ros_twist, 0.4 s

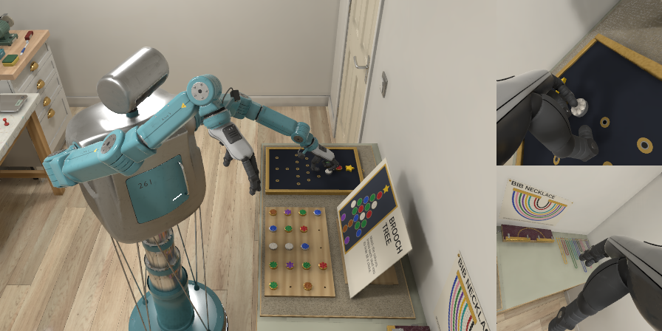R 504 54 621, 0 0 -100, 100 0 0, 96, tips 15 -12 123, 21 106 124, 4 106 125. L 174 722 30, 2 1 -100, -63 -77 -2, 22, tips 16 -21 107, 17 -71 105, 6 -44 74. Base. Camera 1201 -436 1386, -61 45 -65, 61 79 -3

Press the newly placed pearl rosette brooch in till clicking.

right_twist: {linear: {x: 0.000, y: 0.000, z: 0.000}, angular: {x: 0.00, y: 0.00, z: 0.00}}
right_gripper: {position: 0.096}
right_thumb: {thumb_x: 0.000, thumb_y: 0.000, thumb_z: 0.000}
right_index: {index_x: 0.000, index_y: 0.000, index_z: 0.000}
right_middle: {middle_x: 0.000, middle_y: 0.000, middle_z: 0.000}
left_twist: {linear: {x: 0.000, y: 0.002, z: -0.007}, angular: {x: 0.01, y: 0.01, z: 0.00}}
left_gripper: {position: 0.024}
left_thumb: {thumb_x: 0.000, thumb_y: 0.000, thumb_z: 0.000}
left_index: {index_x: -0.004, index_y: -0.009, index_z: 0.003}
left_middle: {middle_x: 0.000, middle_y: 0.000, middle_z: 0.000}
cmd_vel: {linear: {x: 0.000, y: 0.000}, angular: {z: 0.000}}
